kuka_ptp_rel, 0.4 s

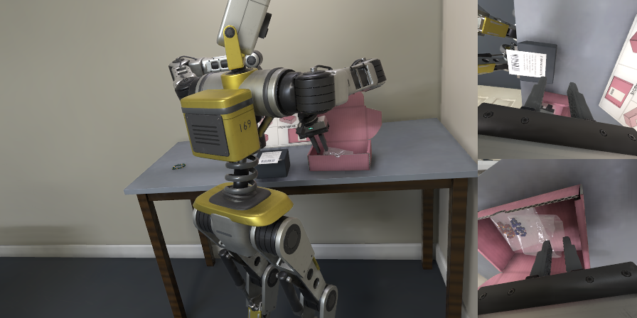R joints 86 5 -108 89 72 -81 70, 440 6 65, 24 -17 -96, -30 92 -24, 20. L joints 107 57 -99 123 102 -88 -5, 359 201 223, -1 -3 -100, 94 34 -2, 36. Torso joints 428. Base. Camera -717 -679 571, 67 66 -35, 64 -75 -17

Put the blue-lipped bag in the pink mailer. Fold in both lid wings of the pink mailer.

R: PTP_REL {A1 5.27, A2 13.40, A3 8.10, A4 11.84, A5 6.79, A6 -0.02, A7 -7.11}
L: PTP_REL {A1 -0.48, A2 -2.10, A3 0.12, A4 -2.04, A5 -0.07, A6 0.26, A7 0.02}
